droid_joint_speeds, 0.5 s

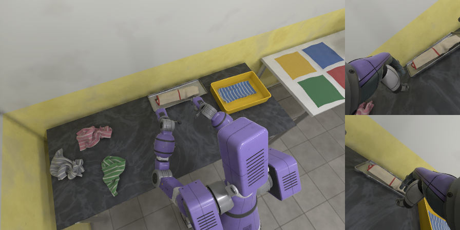R joints 56 17 -34 96 5 -78 37, 614 -104 191, 26 -1 -97, 96 -4 26, 30, tips 15 24 124, 21 69 125, 4 69 125, -13 70 121. L joints 55 18 -28 95 11 -73 27, 623 129 193, 26 -2 -97, -96 4 -26, 30, tips 15 -24 124, 21 -69 125, 4 -69 125, -12 -70 122. Torso joints 499. Base. Camera 34 302 1308, 45 -19 -87, -38 -92 0

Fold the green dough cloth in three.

[0.00, 0.00, 0.00, 0.00, 0.00, 0.00, 0.00, 0.69, 0.000, 0.000, 0.000, 0.000, 0.000, 0.000, 0.000, 0.000, 0.000, 0.000, 0.000, 0.000, 0.00, 0.00, 0.00, 0.00, 0.00, 0.00, 0.00, 0.69, 0.000, 0.000, 0.000, 0.000, 0.000, 0.000, 0.000, 0.000, 0.000, 0.000, 0.000, 0.000, 0.000, -0.022, 0.182, 0.000]
